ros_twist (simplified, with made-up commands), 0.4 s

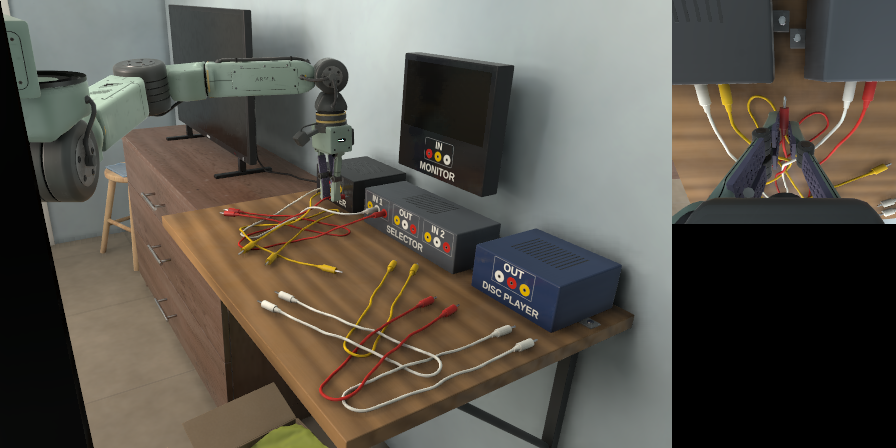R 784 146 68, 1 -6 -100, -7 -100 6, 11. Base. Camera 148 -783 458, 53 76 -38, 83 -56 2

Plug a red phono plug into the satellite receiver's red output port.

twist: {linear: {x: -0.008, y: 0.194, z: 0.062}, angular: {x: -0.43, y: -0.06, z: 0.04}}
gripper: {position: 0.000}
cmd_vel: {linear: {x: 0.000, y: 0.000}, angular: {z: 0.000}}
